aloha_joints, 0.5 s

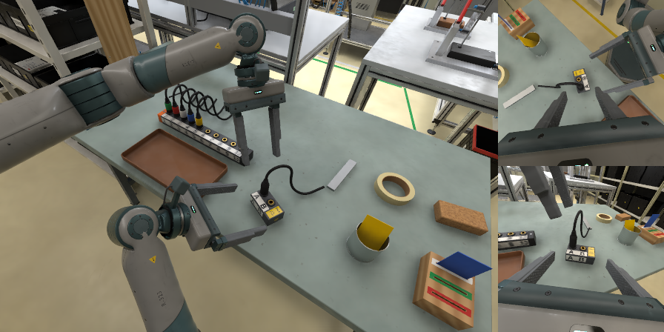R joints 31 -11 -55 108 -40 -106 -129, 620 62 63, 85 -23 -47, -26 -97 0, 128. L joints 81 22 -60 65 -85 102 -69, 712 103 153, -16 -39 -91, -92 39 0, 70. Torso joints 670. Camera 386 -150 580, 49 44 -75, 70 -71 4
[1.411, 0.382, -1.044, 1.137, -1.490, 1.777, -1.199, 0.55, 0.534, -0.186, -0.969, 1.888, -0.705, -1.847, -2.253, 1.00, 0.670]

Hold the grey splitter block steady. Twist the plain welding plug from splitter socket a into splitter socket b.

[1.344, 0.366, -1.071, 1.151, -1.527, 1.713, -1.214, 0.40, 0.547, -0.153, -0.923, 1.771, -0.661, -1.723, -2.178, 0.87, 0.670]
